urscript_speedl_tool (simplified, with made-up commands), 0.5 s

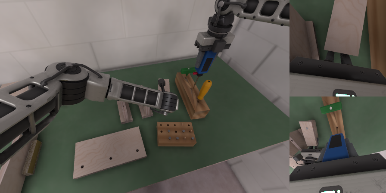R 244 304 431, 0 100 0, 99 0 14, 42. L 88 498 369, 6 82 57, 99 0 -10, 17. Base. Head 0 50. Camera 535, 0 77 64, 100 0 0

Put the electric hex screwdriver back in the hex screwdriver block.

right: speedl(in_tool([0.018, 0.001, 0.036, 0.01, 0.00, 0.00]), a=5)
right: rq_move(181)
left: speedl(in_tool([0.000, 0.000, 0.000, 0.00, 0.00, 0.00]), a=5)
left: rq_move(254)
set_base([0.000, 0.000, 0.000])
set_head([0.00, 0.00])
